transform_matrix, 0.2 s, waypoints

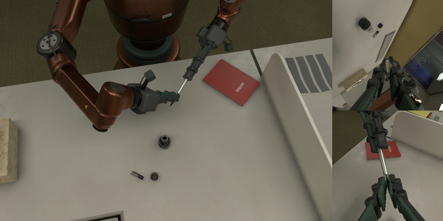R 673 -12 238, -27 72 -64, 76 57 32, 8. L 608 61 261, 65 -66 -37, 57 10 82, 11. Camera 1187 -152 1138, -46 11 -88, 19 98 2
right matrix: -0.596 0.757 -0.268 0.673 0.400 0.569 0.718 -0.012 0.696 0.321 -0.642 0.238; gripper: 0.008
left matrix: 0.503 0.565 0.654 0.608 0.746 0.097 -0.659 0.061 -0.436 0.819 -0.373 0.261; gripper: 0.011

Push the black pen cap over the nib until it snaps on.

right matrix: -0.595 0.758 -0.268 0.673 0.402 0.569 0.717 -0.012 0.696 0.319 -0.643 0.238; gripper: 0.028
left matrix: 0.500 0.568 0.653 0.608 0.748 0.096 -0.656 0.061 -0.436 0.817 -0.377 0.261; gripper: 0.009
